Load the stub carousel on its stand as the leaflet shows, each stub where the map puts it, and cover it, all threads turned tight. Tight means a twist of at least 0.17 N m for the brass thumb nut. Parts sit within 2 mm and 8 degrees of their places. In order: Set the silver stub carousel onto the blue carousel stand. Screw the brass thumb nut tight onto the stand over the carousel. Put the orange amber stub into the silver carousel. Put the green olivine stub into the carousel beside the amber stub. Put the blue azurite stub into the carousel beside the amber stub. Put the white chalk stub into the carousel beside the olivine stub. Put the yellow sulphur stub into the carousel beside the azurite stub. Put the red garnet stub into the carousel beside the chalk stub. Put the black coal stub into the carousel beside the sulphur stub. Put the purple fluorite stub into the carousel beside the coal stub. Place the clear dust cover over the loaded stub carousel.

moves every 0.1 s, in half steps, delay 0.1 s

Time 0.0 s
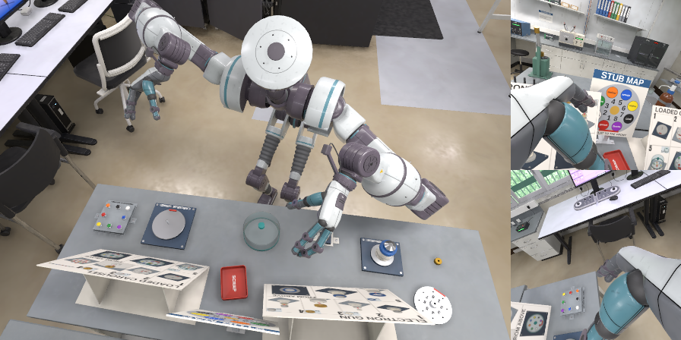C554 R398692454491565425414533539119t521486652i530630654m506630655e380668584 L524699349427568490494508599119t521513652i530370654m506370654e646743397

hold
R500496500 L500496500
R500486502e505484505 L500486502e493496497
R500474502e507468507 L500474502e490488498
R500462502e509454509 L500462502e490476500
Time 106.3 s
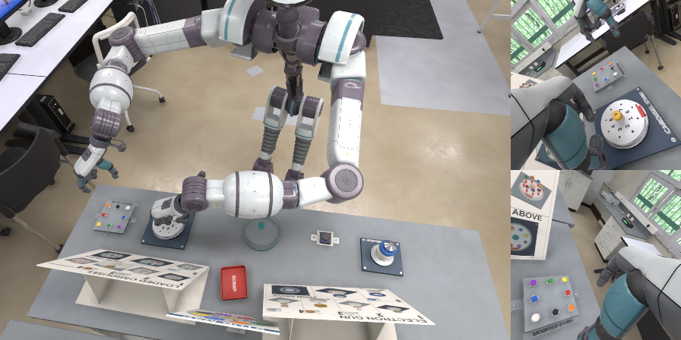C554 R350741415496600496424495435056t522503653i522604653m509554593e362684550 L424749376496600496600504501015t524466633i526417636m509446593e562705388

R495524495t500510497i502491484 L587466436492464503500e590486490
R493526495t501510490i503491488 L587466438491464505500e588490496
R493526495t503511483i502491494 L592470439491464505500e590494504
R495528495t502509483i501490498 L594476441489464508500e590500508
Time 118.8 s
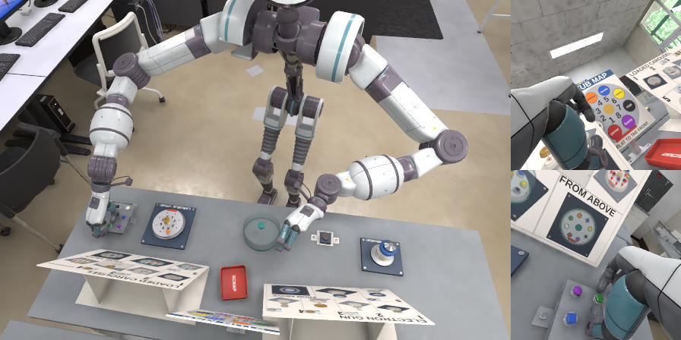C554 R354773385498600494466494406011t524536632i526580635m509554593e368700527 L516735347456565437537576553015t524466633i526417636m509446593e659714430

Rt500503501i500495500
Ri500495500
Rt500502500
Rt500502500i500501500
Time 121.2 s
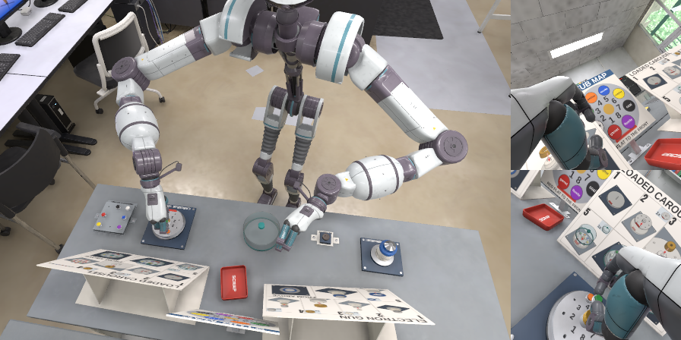C554 R415760382500600495510495401003t524541632i528573635m509555579e369699518 L516735346457565437537576553015t524466633i526417636m509446593e659714430

R526520500500494498500
R508508501
hold
hold
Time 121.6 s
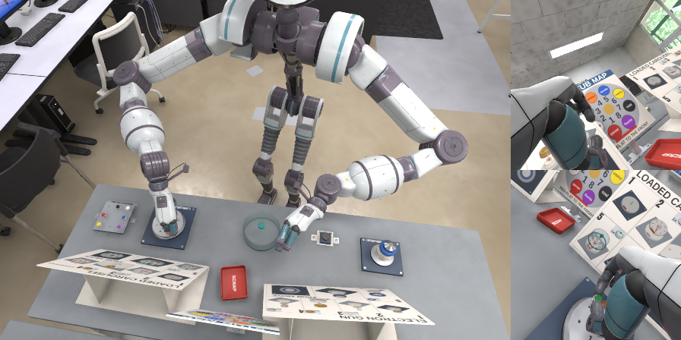C554 R420763382500600495513495401003t524541632i528573635m509555579e370702516 L516735346456565437537576553015t524466633i526417636m509446593e659714430

hold
R498504500
R498510500
R498512500
R500512500
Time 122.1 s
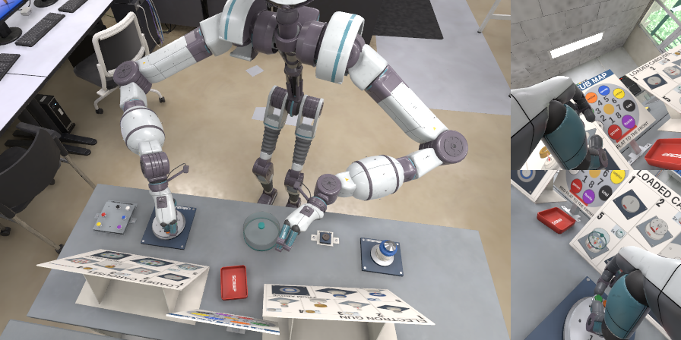C554 R420764382501600495513495401003t524541632i528573635m509555579e370702516 L516735346456565437537576553015t524466633i526417636m509446593e659714430

R500512500
R500512500
R500512500
R500512500
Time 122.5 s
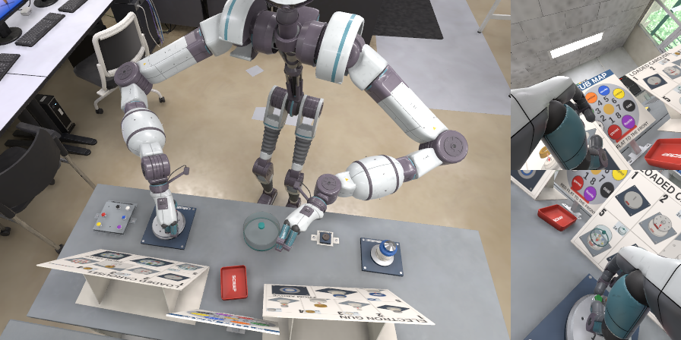C554 R420766382501600495513495401003t524541632i528573635m509555579e371703516 L516735346457565437537576553015t524466633i526417636m509446593e659714430

R500512500
R500510500
R500510502
hold
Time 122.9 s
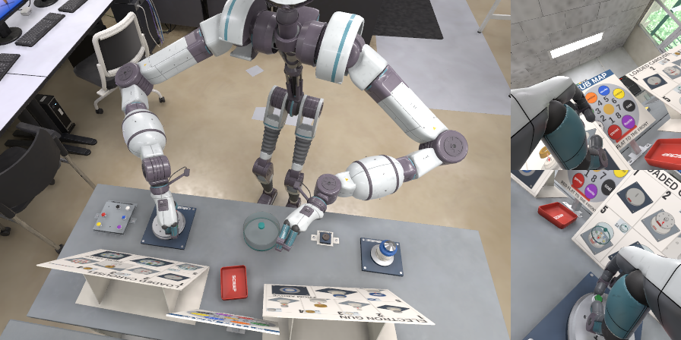C554 R420769382501600495513495401003t524541632i528573635m509555579e371704516 L516735346457565437537576553015t524466633i526417636m509446593e659714430

hold
R502502500
hold
Rt501508497i501492496
R500502500500498500500t500501500i500498500
R500502500500496500500t500499500i500501500
